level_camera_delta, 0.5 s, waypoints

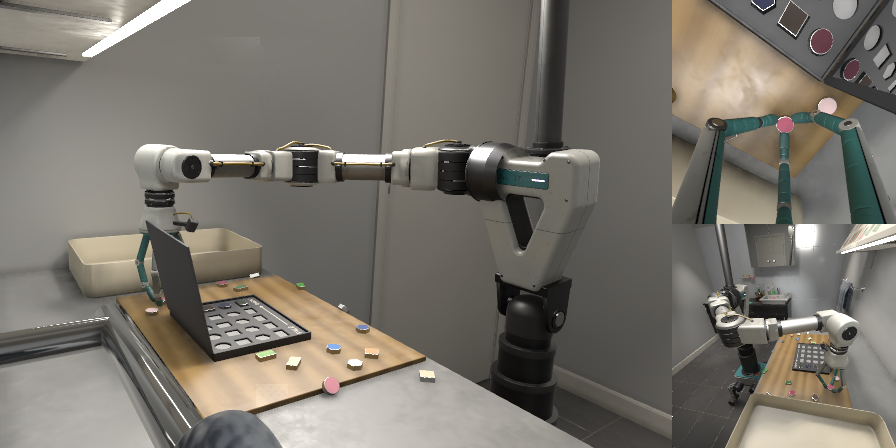R -362 366 1022, 0 100 0, -78 0 -62, 22, tips 0 -16 199, 16 10 199, -14 9 199. Base. Camera 1228, 1 18 98, 100 -4 0

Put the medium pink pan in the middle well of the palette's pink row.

R547478490500501500485t500507499i492495498m507496498 B500500500
